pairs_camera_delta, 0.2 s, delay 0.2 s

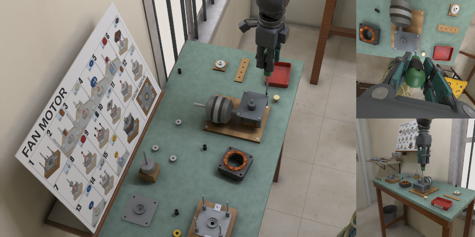R 260 -171 1379, 10 59 80, 47 -74 49, 31. Camera 1278, -9 -59 -80

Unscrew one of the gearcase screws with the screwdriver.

position x=+1 y=+3 z=+0 rotation rx=-5.0 ry=-28.2 rz=-38.1 grip=-11
